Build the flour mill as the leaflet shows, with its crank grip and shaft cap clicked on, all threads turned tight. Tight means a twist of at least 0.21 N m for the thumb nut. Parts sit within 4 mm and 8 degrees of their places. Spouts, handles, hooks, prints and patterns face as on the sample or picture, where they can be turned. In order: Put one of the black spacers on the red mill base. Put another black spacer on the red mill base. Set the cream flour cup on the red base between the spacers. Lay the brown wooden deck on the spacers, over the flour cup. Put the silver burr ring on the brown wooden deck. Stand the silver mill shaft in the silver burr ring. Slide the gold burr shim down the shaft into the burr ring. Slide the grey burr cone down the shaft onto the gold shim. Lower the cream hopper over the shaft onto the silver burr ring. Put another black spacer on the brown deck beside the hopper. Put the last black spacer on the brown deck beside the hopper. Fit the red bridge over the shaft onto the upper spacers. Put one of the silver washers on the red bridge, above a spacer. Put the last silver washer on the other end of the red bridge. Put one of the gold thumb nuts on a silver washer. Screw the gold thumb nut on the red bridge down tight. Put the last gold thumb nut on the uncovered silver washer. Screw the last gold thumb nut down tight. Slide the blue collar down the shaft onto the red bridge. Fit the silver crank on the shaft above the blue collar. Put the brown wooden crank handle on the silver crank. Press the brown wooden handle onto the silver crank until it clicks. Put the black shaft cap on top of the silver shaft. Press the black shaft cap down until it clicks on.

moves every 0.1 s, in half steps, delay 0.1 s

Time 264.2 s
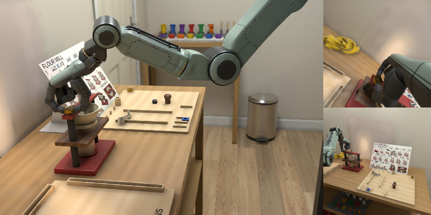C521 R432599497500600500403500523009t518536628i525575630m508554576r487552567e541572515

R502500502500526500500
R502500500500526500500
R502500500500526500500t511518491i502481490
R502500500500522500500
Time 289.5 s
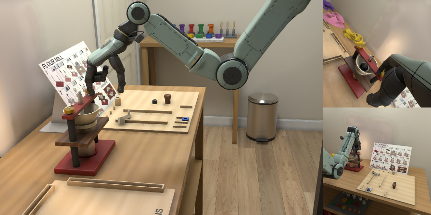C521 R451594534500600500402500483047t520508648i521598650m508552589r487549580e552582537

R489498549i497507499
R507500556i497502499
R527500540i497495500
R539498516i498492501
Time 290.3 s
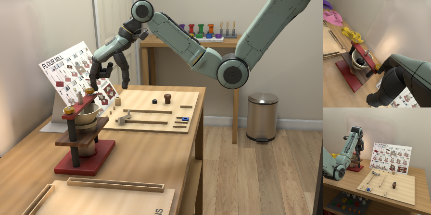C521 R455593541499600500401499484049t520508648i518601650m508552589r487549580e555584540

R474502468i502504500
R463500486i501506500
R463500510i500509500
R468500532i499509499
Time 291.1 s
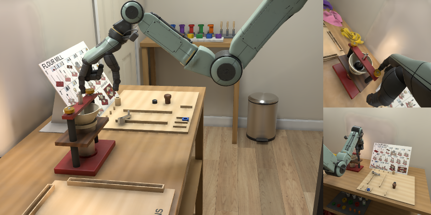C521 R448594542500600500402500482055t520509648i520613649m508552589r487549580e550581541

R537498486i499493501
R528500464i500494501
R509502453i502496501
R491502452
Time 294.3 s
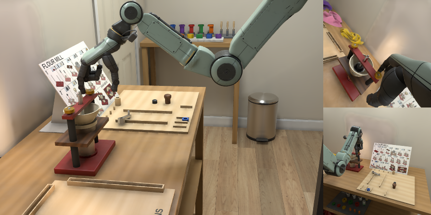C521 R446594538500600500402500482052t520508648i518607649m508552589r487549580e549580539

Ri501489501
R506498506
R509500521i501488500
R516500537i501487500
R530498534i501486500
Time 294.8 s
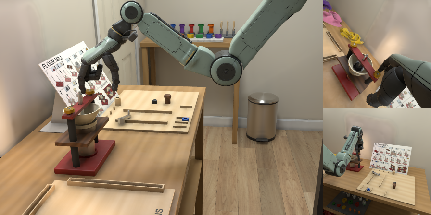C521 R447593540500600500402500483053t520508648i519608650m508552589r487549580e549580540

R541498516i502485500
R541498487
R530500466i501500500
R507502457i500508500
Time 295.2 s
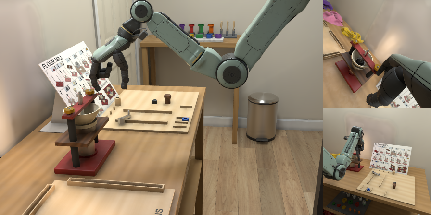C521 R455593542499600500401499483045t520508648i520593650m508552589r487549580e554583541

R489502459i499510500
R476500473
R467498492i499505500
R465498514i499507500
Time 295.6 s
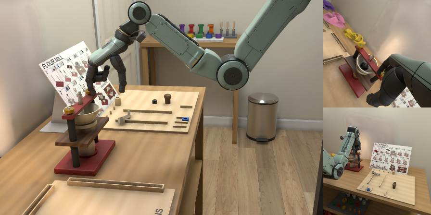C521 R452593534500600500402500483048t520509648i520599650m508552589r487549580e553583537

R468500530i499507500
R480500529i497508500
R493500522
Ri498499500
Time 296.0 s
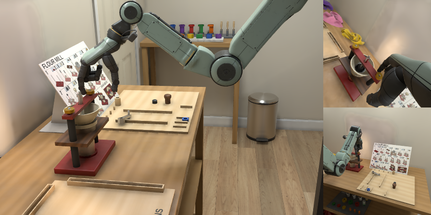C521 R447593537500600500402500482053t520509648i520609650m508552589r487549580e549580539

Ri499496500
R502500498i499495500
Ri500493500
Ri501493500
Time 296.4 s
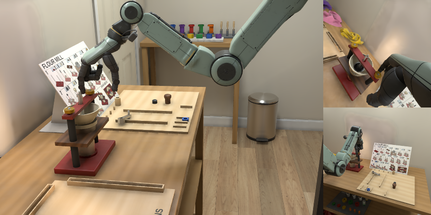C521 R447593538500600500402500483053t520508648i518609650m508552589r487549580e549580540

Ri501493500
R504498500i501492500
hold
Ri502491501
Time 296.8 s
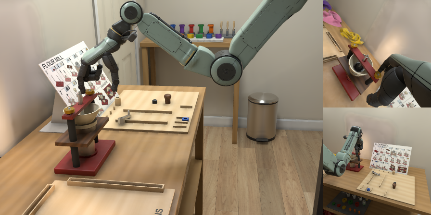C521 R447593538500600500401500483052t520508648i518608649m508552589r487549580e549580539

Ri502490501
Ri502489501
hold
R506498504i502488501
R511498519
R518498535i502487500
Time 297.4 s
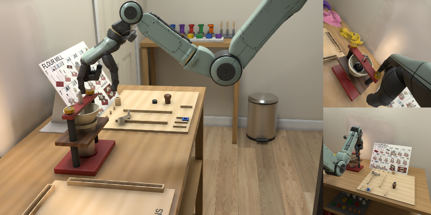C521 R446593538500600500401500483052t520508648i519607650m508552589r487549580e549580539

R530498532
R539500520i501485500
R527498512
R501500512i500499500
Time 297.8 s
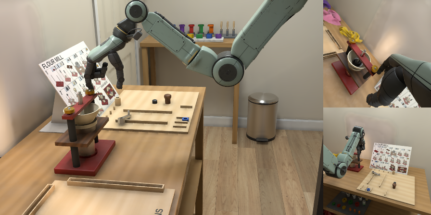C521 R451593544500600500401500483047t520508648i520596650m508552589r487549580e552582542

R472500504i499508500
R459502490i499510500
R464500466
R475498449
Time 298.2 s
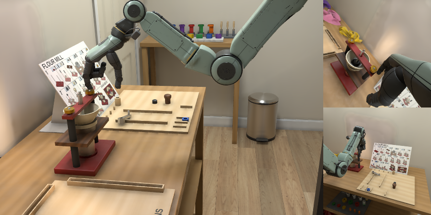C521 R447593545500600500402500483049t520509648i520601650m508552589r487549580e549580542

R490498463
R497498486
hold
hold
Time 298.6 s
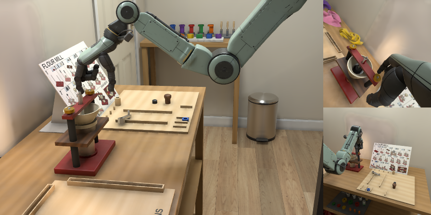C521 R444593537500600500402500483050t520509648i520603650m508552589r487549580e547579539

hold
hold
hold
hold
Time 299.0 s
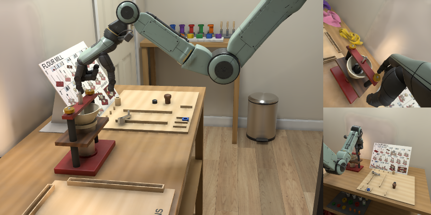C521 R444593538500600500402500483050t520509648i520603650m508552589r487549580e547579539

hold
hold
hold
R498502500500490500500t500502499i500498499
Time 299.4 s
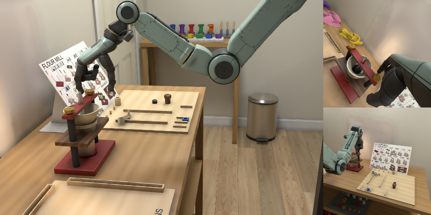C521 R444593538500600500402500483050t520509648i519603650m508552589r487549580e547579539

R496504500500478500500t500506494i500494494
R494506500500470500500t501510486i501492488
R492508500500466500500t502511482i502491484
R492508498498466500500t502509487i502492487
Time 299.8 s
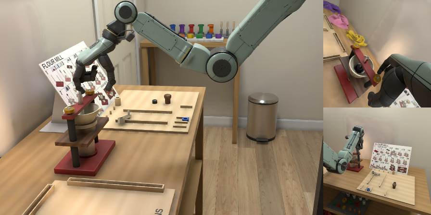C521 R443594538500600501405500469039t520516642i520596643m508552589r487549580e545577541

R492508498498466500500t501508494
R492508498500464500500i500496498
R492506500500464500500t500501500i501496500
R492508500500466500500t500499500
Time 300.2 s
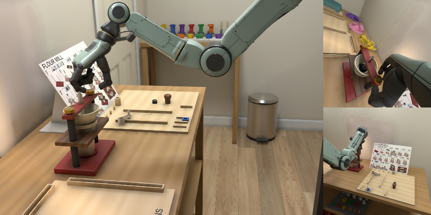C521 R441596537500600500417500444024t522527629i522588630m508552589r487549580e541573544

R492508500500466500500t500500499
R494508498500466500500t500501499i500499499
R494506498498466500500i499500500
R492506500498470500500t500501500
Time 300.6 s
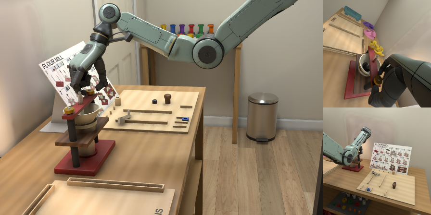C521 R439598537500600500435500424022t522527628i523584630m508552589r487549580e535567547

R494506500500476500500
R498502500500486500500
hold
hold
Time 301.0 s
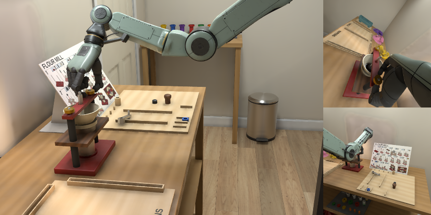C521 R438599537500600500450500413021t522528628i522584631m508552589r487549580e531562549

hold
R500500500500486500500
R500502500500470500500
R498500500500460500500
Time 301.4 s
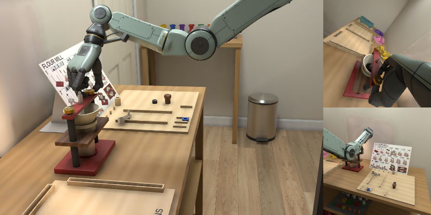C521 R438599537500600500454500411021t522528628i522584631m508552589r487549580e530561549

R498500498500454500500
R500498498500452500500
R500498498500458500500
R502498498500470500500
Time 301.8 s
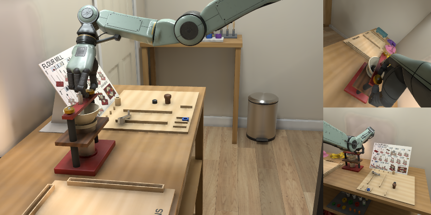C521 R438599537500600500486500401021t522528628i522584631m508552589r487549580e521548551

R502498500500486500500
hold
hold
R500500500
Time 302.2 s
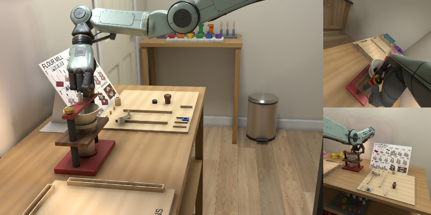C521 R438599537500600499500499400021t522528628i522584631m508552589r487549580e517540551

Rt500502500i500497500
Rt500506500i501494500
Rt500509500i501491500
Rt500510500i501495500
Rt500496500i500499500
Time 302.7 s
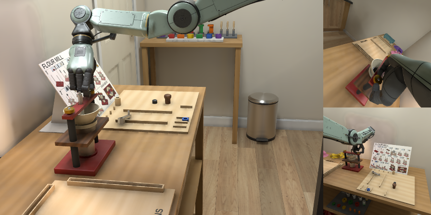C521 R438599537500600500500500400012t522534629i523578631m508552589r487549580e517540551

Rt501502497i501493496m500500499r500500498
Rt502511494i503485492m500500496r500500496
Rt502521491i504479488
R500498502500504500500i504481490m500500496r500500496
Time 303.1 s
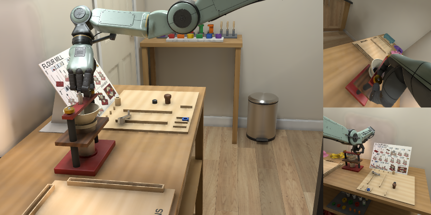C521 R438599536500600500500500400011t522534628i524576629m508552587r487549577e517540551

R500498502500514500500t502521491i504479490m500500496r500500497
R500498502500526500500m500500496r500500497
R502498502500540500500m500500496r500501497
R502498502500548500500m500500496r500501497
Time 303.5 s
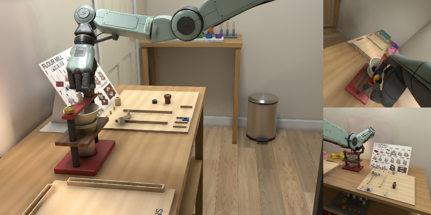C521 R438599537500600500485500401010t521535628i527575630m508552582r487549573e520546551

R502500502500550500500
R500500502500552502500t504521490i501478488m500500497r500501497
R502500500500552502500
R502500500500550500500t505520490m500501498r500501498
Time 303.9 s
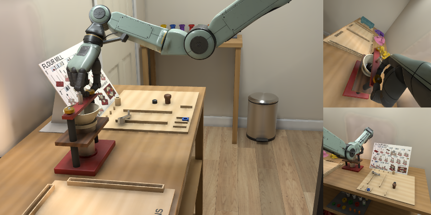C521 R438599537499600500448499415009t521536628i528575631m508552578r487550569e530561549

R502500500500550498500
R502500500502552500500
R502500500502552500500
R502500500500550500500
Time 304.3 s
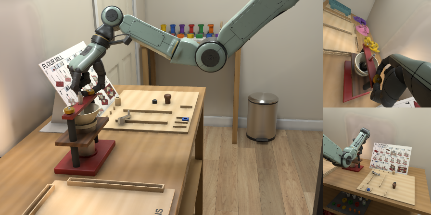C521 R438599538500600500419500441010t521536628i529575631m508553576r487551568e538571546

R502500498500550500500
R502500498502552500500
R502500498502552500500t506519491i499479489m500501499r500501499
R502500498502550500500
